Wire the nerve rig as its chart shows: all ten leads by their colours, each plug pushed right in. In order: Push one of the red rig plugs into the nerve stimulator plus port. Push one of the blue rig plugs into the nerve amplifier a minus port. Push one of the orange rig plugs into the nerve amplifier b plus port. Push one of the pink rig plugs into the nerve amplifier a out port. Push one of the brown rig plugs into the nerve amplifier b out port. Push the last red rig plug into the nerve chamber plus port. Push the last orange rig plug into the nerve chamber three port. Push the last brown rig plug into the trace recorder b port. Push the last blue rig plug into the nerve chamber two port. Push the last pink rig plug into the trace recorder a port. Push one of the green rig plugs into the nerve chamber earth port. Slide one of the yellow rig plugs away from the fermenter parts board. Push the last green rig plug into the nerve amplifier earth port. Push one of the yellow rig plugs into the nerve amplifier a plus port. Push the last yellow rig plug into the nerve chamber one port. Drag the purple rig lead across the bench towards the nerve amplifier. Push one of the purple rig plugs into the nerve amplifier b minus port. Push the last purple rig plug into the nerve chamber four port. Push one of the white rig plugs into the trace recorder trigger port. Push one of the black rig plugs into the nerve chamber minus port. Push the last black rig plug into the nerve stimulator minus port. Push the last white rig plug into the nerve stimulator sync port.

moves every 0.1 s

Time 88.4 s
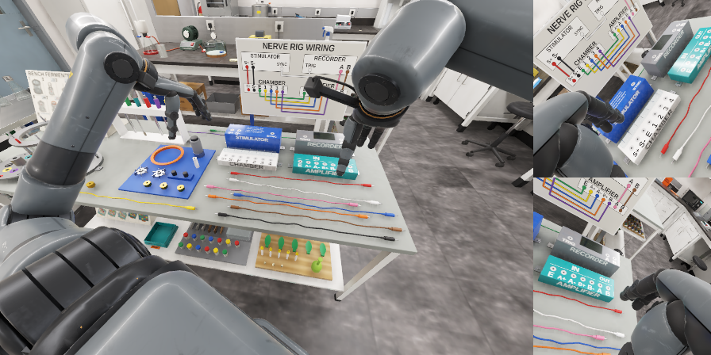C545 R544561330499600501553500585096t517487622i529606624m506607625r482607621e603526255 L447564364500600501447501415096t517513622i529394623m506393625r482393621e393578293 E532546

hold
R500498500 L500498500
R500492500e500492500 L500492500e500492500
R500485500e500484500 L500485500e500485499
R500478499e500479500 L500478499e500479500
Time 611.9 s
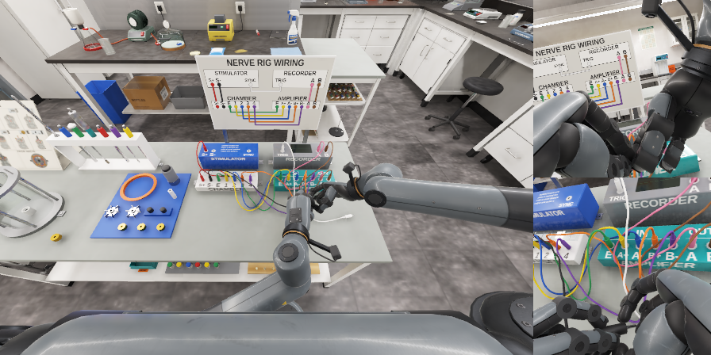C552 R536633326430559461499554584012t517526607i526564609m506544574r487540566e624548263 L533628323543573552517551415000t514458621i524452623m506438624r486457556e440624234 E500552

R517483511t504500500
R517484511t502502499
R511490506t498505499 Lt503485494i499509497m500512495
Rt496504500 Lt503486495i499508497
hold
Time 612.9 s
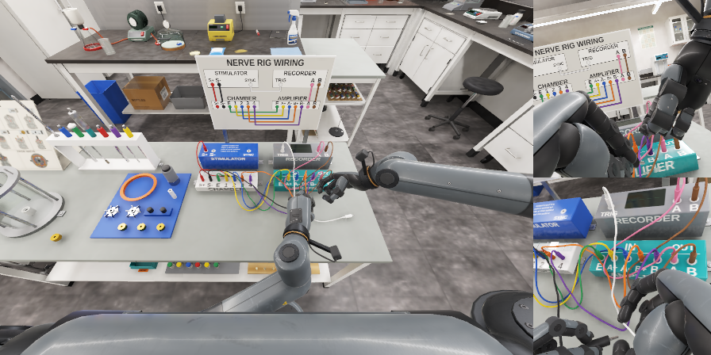C552 R544626330431562461500553585008t517529608i526564609m506543575r487540566e624543260 L533629323543573552517550415000t514460622i523453623m506439624r486457556e440624235 E500552

R517504501506499490500 L491499507499499502500
R521505501508499487500 L483497515497499503500e490499513
R523505502509499485500 L472496525495499505500t503486495i499506498m500509497e483498523
R523506502509499485500 L463495532494498507500t502490497i500504499m500507498e483498522
R524506502509499485500 L459494536494497507500t502489496i500505498m500508497e489498516
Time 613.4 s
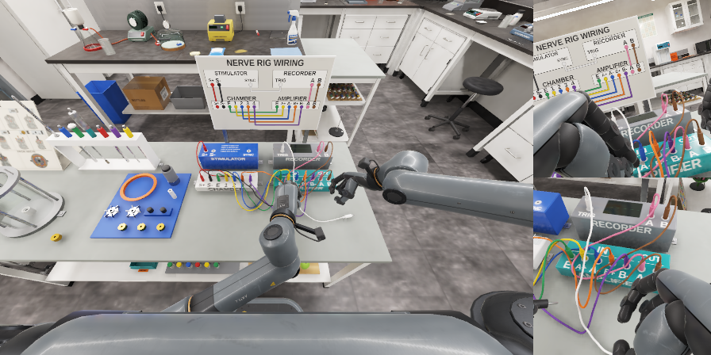C552 R555629331447579470509541591008t517529608i526564609m506543575r487540566e625540256 L524628332538578549515547413000t514460622i523453624m506439624r486457556e434624242 E500552

R524506501509500485500 L459494536494497507500t503486495i499507497m500510496e495498512
R524506501509500485500 L460494535494498508500t503482493i499508496m500511495
R524507501509499485500 L460495535494498508500t504480492i499509496m500512495
R523507502509499484500 L460495536494497507500t504477490i499510495m500513494
R523507502509499484500 L459495536493497508500t505475488i499512494m500514493
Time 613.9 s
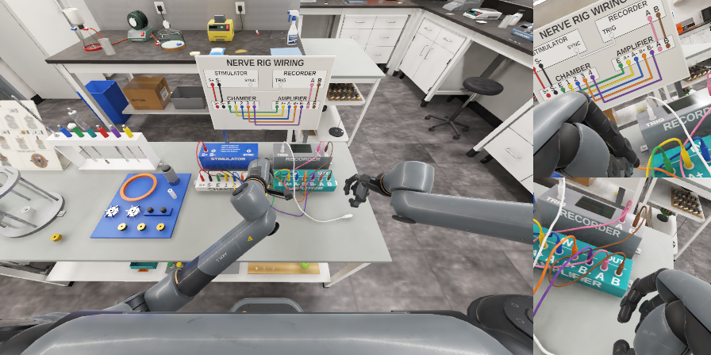C552 R570634333475596485518519596008t517529608i526564609m506543575r487540566e626540251 L499625353524589540514537408000t514460622i523454623m506439624r486457556e430622251 E500552

R523507502509499485500 L459495536493497508500e488490529
R523507502508499486500 L459494536494497508500m500515493e487488530
R519506501507499488500 L459494536494498508500e489488528
R513505501505499491500 L460495536494498507500e490487528
R506503501503500495500 L460495536494497507500e490484528
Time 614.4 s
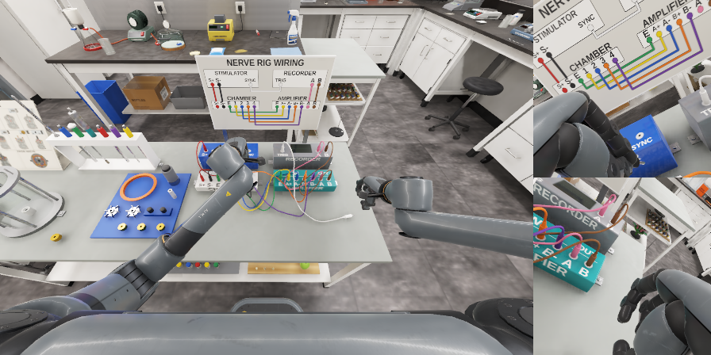C552 R582637334499600499519502598008t517529608i526564609m506543575r487540566e626541250 L476622372510595529513528405000t514460622i523454623m506439624r486457556e424615267 E500552

R502501500 L459495536494497508500
L459495536494498508500
L459495536494498507500
L460494536494497507500
L460496535494497508500
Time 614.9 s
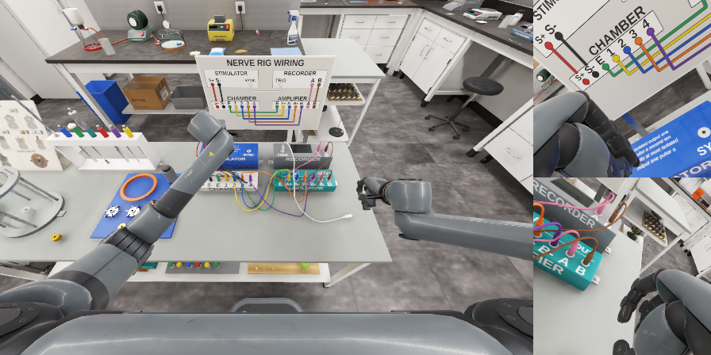C552 R583637334500600500519500598008t517529608i526564609m506543575r487540566e626542250 L454620391495598517515518403000t514460622i523454623m506439624r486457556e421605282 E500552

L464508531495498507500
L471520526496499505500
L484527515498499503500
L495526504
L501517499
